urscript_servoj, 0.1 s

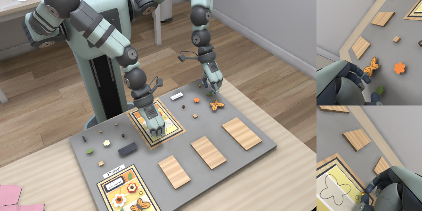R joints 132 -11 31 98 30 2 15, 552 -14 842, 0 0 -100, 100 0 0, 1, tips 14 27 90, 16 44 91, 5 37 57, -8 35 51. L joints 143 40 20 124 30 16 -25, 489 255 847, 0 -1 -100, -100 2 0, 13, tips 14 -21 90, 14 -56 92, 5 -36 62, -8 -34 56. Torso joints 629. Base. Camera 1006 -243 1516, -61 32 -73, 51 86 -5
servoj([2.3107, -0.1993, 0.5407, 1.7059, 0.5224, 0.0278, 0.2703]) # right
rq_move(252) # right
set_thumb([0.014, 0.027, 0.090]) # right
set_index([0.016, 0.044, 0.091]) # right
set_middle([0.005, 0.037, 0.057]) # right
set_ring([-0.008, 0.035, 0.051]) # right
servoj([2.4968, 0.6950, 0.3435, 2.1562, 0.5197, 0.2847, -0.4415]) # left
rq_move(214) # left
set_thumb([0.014, -0.021, 0.090]) # left
set_index([0.014, -0.056, 0.092]) # left
set_middle([0.005, -0.036, 0.062]) # left
set_ring([-0.008, -0.034, 0.056]) # left
set_torso([0.629])
set_base([0.000, 0.000, 0.0000])

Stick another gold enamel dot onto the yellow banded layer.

servoj([2.3112, -0.1980, 0.5400, 1.7077, 0.5213, 0.0295, 0.2703]) # right
rq_move(255) # right
set_thumb([0.015, 0.029, 0.089]) # right
set_index([0.016, 0.043, 0.090]) # right
servoj([2.5047, 0.6990, 0.3313, 2.1533, 0.5299, 0.2884, -0.4295]) # left
rq_move(223) # left
set_thumb([0.014, -0.023, 0.090]) # left
set_index([0.014, -0.054, 0.091]) # left
set_ring([-0.008, -0.034, 0.055]) # left
set_base([0.000, 0.000, -0.0002])
